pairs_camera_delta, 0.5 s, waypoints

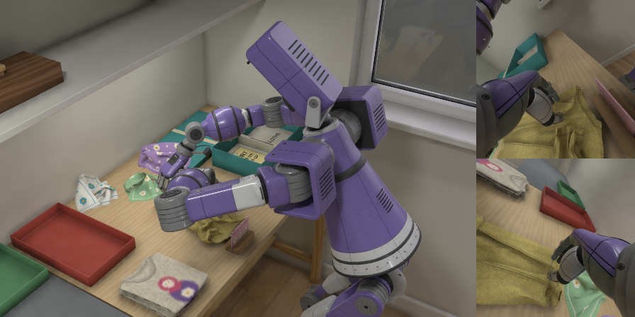R -225 113 2040, 0 83 55, -81 32 -49, 26, tips 15 26 124, 21 67 125, 4 67 125, -13 68 122. L -49 176 1936, 0 83 55, -46 49 -74, 26, tips 15 -26 124, 21 -67 125, 4 -68 125, -13 -68 121. Base. Camera 1281, 0 -83 -55

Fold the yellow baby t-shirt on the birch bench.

R: position x=+61 y=-17 z=+50 rotation rx=-0.1 ry=-8.3 rz=-5.7 grip=+1 thumb thumb_x=+0 thumb_y=+0 thumb_z=+0 index index_x=+0 index_y=+0 index_z=+0 middle middle_x=+0 middle_y=+0 middle_z=+0 ring ring_x=+0 ring_y=+0 ring_z=+0 | L: position x=-15 y=+11 z=-30 rotation rx=+0.1 ry=-22.4 rz=-15.0 grip=+1 thumb thumb_x=+0 thumb_y=+1 thumb_z=+0 index index_x=+0 index_y=-1 index_z=+0 middle middle_x=+0 middle_y=+0 middle_z=+0 ring ring_x=+0 ring_y=+0 ring_z=+0 | base forward=+0 left=+0 turn_left=+0.0
